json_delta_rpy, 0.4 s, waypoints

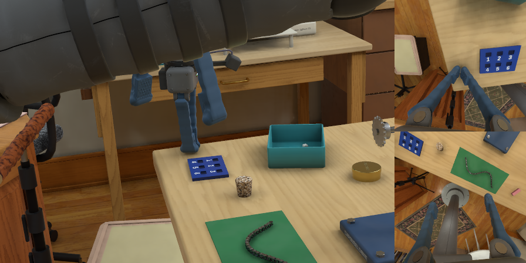R 399 -115 215, 0 0 -100, 12 -99 0, 124. L 627 183 14, 0 0 -100, -73 -69 0, 2. Camera -53 -780 468, 55 76 -34, 79 -61 -8

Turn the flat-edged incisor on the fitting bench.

{"right": {"position": {"x": 0.1, "y": 0.0, "z": 0.0}}, "left": {"position": {"x": -0.8, "y": -1.1, "z": -2.2}, "rotation": {"roll": -0.3, "pitch": 0.4, "yaw": 2.2}}}
